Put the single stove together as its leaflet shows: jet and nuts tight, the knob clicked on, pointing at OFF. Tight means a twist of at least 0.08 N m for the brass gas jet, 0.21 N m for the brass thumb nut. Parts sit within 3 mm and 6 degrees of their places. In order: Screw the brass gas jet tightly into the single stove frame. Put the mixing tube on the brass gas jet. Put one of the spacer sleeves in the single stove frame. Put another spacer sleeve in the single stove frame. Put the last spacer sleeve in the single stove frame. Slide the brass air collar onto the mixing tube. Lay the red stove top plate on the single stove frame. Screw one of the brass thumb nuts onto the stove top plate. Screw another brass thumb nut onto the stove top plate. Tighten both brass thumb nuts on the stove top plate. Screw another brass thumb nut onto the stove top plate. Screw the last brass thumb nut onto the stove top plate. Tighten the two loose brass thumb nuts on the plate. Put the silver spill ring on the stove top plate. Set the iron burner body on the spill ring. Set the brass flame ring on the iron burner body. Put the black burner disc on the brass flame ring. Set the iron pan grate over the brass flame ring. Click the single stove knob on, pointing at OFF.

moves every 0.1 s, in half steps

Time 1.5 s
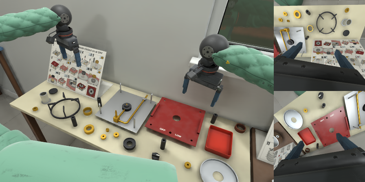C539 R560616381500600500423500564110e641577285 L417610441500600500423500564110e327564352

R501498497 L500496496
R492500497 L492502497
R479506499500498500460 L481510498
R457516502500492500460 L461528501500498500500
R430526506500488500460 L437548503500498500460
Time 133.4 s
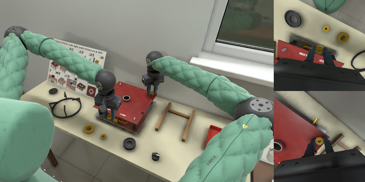C539 R520660439500600500593500536036e582589330 L464658396501600499403501523027e351584447

R501496497500444500500 L441468581501448502500e399532472
R503496496501412502500 L449478570501450502500e417530475
R503496496501400502500 L458486557503464501500
R503498496502398499500 L468494544503478501500
R501498497502396499500 L479500530
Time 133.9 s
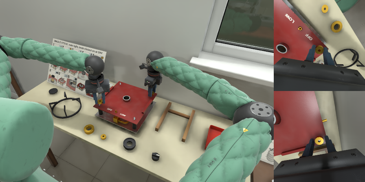C539 R520659439500600500552500586036e583594330 L452653413500600500401500488027e328592440

R499498498500402500500e496520511 L487504515
R499498498500440500500 L495502504
R498496496500476500500
R500496496
hold
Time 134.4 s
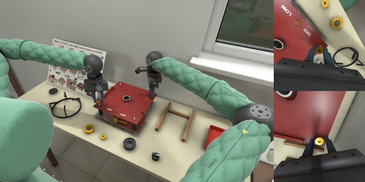C539 R520660439500600500497500600036e584596330 L449654416500600500401500485027e326593439

L501498497500498500500
hold
hold
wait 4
L499498498
L499502498
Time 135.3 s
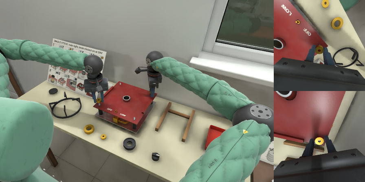C539 R520660439500600500498500600036e584596330 L449654416500600500401500484027e326593439

L501506497
L501508497
L501508497
L501508497
L501506497
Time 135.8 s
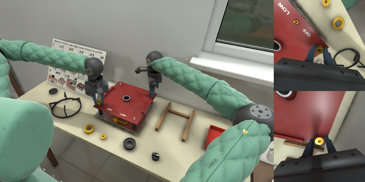C539 R520660439500600500498500600036e584596330 L450657416500600500401500484027e327594440

L499506498
L499508498
L499512498
L499498498
hold
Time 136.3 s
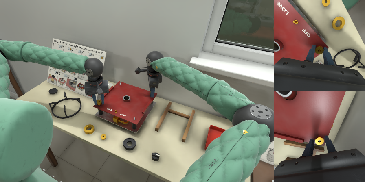C539 R520660439500600500498500600036e583596330 L450658416500600500401500484027e327595440

hold
hold
hold
hold
L501496497
L501500497
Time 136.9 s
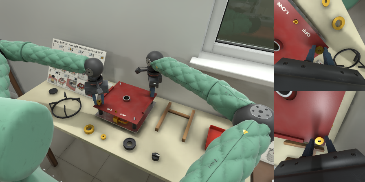C539 R520659439500600500498500600036e584596330 L449658416500600500401500484027e326595440

L501504497
L498506496
L498508496
hold
L501500497
